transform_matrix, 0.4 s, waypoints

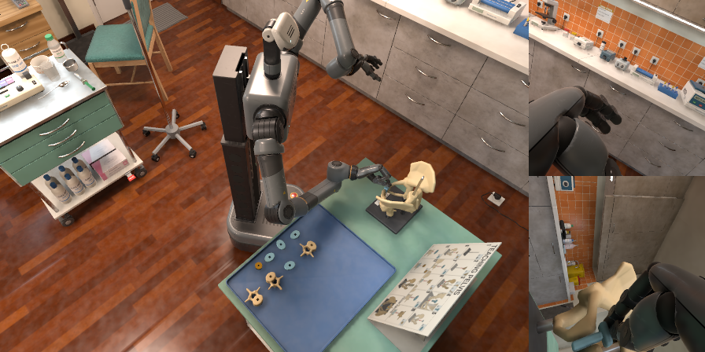R 561 -165 117, 82 -43 -39, 57 53 62, 0, tips 13 45 121, 24 49 124, 6 44 68, -13 40 61. L 455 240 355, 86 2 -51, 3 -100 0, 72, tips 17 -2 123, 28 -91 124, 6 -90 125, -17 -91 121. Base. Camera 269 -1070 1389, -14 55 -82, 98 20 -3
right matrix: 0.060 0.573 0.817 0.561 0.731 0.533 -0.427 -0.165 -0.680 0.623 -0.387 0.117; gripper: 0.000; thumb: 0.013 0.045 0.121; index: 0.024 0.049 0.124; middle: 0.006 0.044 0.068; ring: -0.013 0.040 0.061
left matrix: 0.509 0.030 0.860 0.455 0.018 -1.000 0.024 0.240 0.861 0.003 -0.509 0.355; gripper: 0.072; thumb: 0.017 -0.002 0.123; index: 0.028 -0.091 0.124; middle: 0.006 -0.090 0.125; ring: -0.017 -0.091 0.121
base: 0.000 0.000 0.000

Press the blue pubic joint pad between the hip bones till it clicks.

right matrix: 0.050 0.582 0.812 0.561 0.731 0.533 -0.427 -0.166 -0.681 0.614 -0.399 0.106; thumb: 0.019 0.059 0.115; index: 0.023 0.029 0.114; middle: 0.006 0.044 0.064; ring: -0.013 0.042 0.057
left matrix: 0.510 0.030 0.860 0.457 0.018 -1.000 0.025 0.239 0.860 0.003 -0.510 0.355; thumb: 0.017 -0.003 0.123; index: 0.027 -0.091 0.124; middle: 0.006 -0.091 0.125
